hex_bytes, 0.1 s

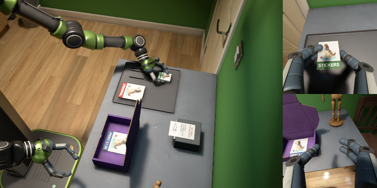R -261 886 329, 80 54 -24, -29 0 -96, 48, tips 0 -33 145, 12 32 147, -12 32 147. L 129 1032 893, 77 62 -17, -31 13 -94, 44, tips 0 31 145, 12 -25 146, -12 -35 147. Base. Camera 1062, 0 80 60, 100 0 0

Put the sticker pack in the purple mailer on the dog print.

8008008008008008009F880080080080080080080080080089D7EE755800800800C21800800800800800800800800800800800800
